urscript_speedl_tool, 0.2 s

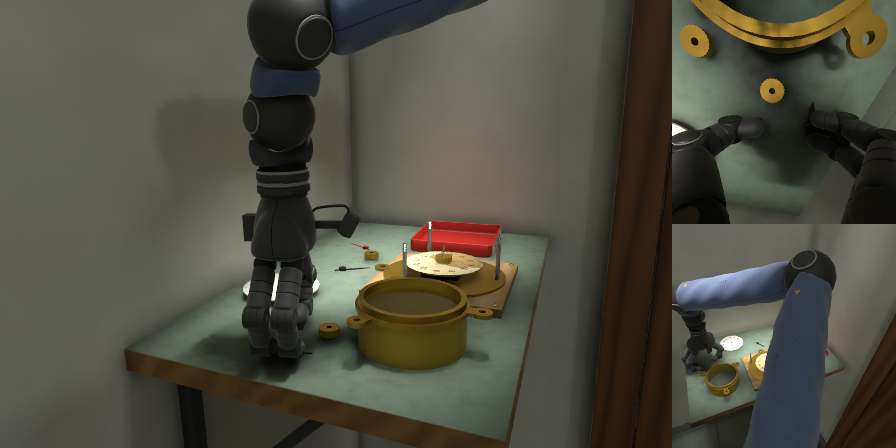R -62 275 560, 0 100 0, -17 0 -99, 53, tips 0 -35 159, 15 40 160, -15 40 160. Base. Camera 279, -1 23 97, 100 3 0

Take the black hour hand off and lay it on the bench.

speedl(in_tool([0.000, -0.013, -0.018, 0.00, 0.00, 0.00]), a=5)
rq_move(157)
set_thumb([0.000, -0.008, 0.008])
set_index([0.000, 0.009, 0.022])
set_middle([0.000, 0.012, 0.022])
set_base([0.000, 0.000, 0.00])
